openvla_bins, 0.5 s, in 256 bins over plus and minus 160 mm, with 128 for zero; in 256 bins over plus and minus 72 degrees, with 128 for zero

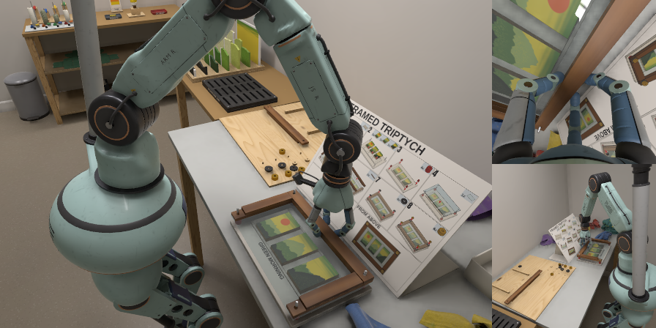R 199 157 839, 0 81 59, 90 -26 35, 35, tips 0 -26 148, 20 16 147, -21 14 148. Base. Camera 1478, -1 -81 -59

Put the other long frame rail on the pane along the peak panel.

128 128 128 128 128 127 98 128 121 127 136 130 127 121 131 127 128 128 128
